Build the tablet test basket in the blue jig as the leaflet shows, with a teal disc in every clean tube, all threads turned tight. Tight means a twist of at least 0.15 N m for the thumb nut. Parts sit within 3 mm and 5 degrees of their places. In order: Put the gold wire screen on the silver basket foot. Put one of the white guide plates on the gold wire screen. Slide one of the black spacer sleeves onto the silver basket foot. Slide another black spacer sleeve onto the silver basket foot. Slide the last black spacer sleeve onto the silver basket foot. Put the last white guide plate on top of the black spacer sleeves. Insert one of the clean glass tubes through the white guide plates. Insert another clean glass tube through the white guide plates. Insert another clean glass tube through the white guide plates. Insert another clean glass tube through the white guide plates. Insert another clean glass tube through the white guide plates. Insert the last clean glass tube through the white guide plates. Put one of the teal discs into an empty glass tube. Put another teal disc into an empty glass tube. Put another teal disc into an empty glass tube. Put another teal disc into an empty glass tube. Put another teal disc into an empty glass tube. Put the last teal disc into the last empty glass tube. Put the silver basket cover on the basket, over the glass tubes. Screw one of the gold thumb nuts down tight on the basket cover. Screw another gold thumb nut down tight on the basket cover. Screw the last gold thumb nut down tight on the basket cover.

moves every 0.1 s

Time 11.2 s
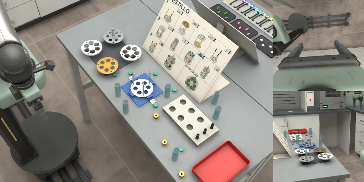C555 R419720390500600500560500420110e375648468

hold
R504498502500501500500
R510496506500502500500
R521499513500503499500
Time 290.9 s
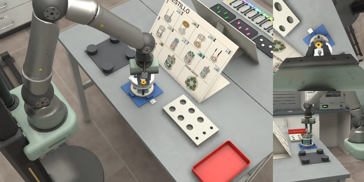C555 R508767451500600500402500480026e438652434

R500500500500446500500
R500500500500446500500
R500500500500445500500
R500500500500445501500
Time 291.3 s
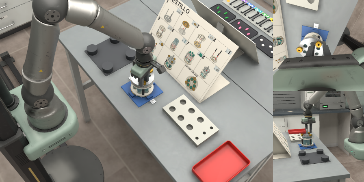C555 R508767451500600500450500413026e439652431

R500500500500446501500e503500491
R500500500500446500500
R500500499500445500500
R500500500500445500500
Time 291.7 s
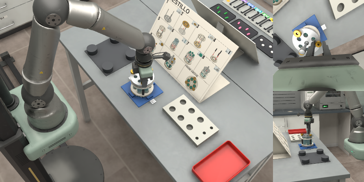C555 R508767450500600500531500405026e440652428

R501500500500446500500
R500500500500446500500
R500500500500445500500
R500500500500445500500
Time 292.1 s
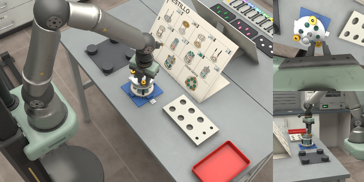C555 R508767451500600500592500460026e441652426

R500500500500446500500
R500500500500446500500
R500500500500445500500
R500500500500445500500
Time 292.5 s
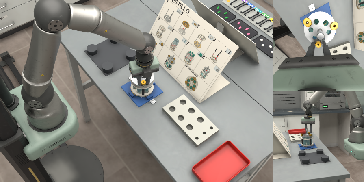C555 R508767451500600500591500542026e442652423

R500500500500446500500
R500500500500446500500
R500500500500445500500
R500500499500446500500
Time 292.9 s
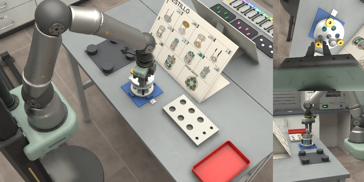C555 R508767451500600500529500596026e443653421

R500500500500453500500
R500500500500464500474
R500500500500494500500
R500500500500525500500
